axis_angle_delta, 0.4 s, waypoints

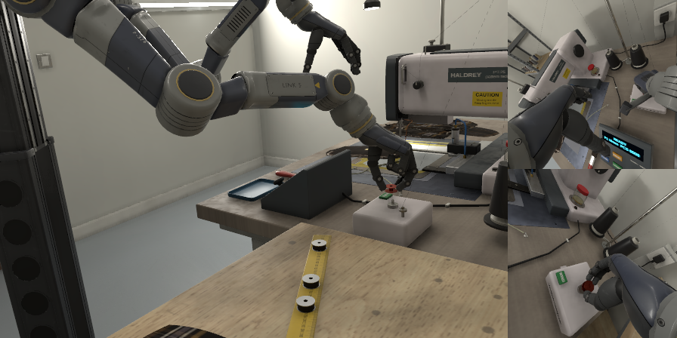R 682 -132 903, 1 0 -100, 99 -10 1, 18, tips 15 30 124, 24 64 125, 6 63 125, -10 43 56, -22 42 51. L 601 23 1133, 0 0 -100, -100 0 0, 96, tips 15 12 123, 21 -106 124, 4 -106 125, -13 -107 122, -28 -104 102. Camera 368 -1026 1226, 4 96 -28, 99 -6 -9

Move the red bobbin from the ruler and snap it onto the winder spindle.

right position: 0.3 -0.2 -0.9; gripper: 0.3; thumb: 0.1 1.3 -0.4; index: -0.1 -0.6 -0.2; middle: 0.0 -0.7 -0.3; ring: 0.0 0.0 0.0; little: 0.0 0.0 0.0
left position: 0.0 -0.1 0.0
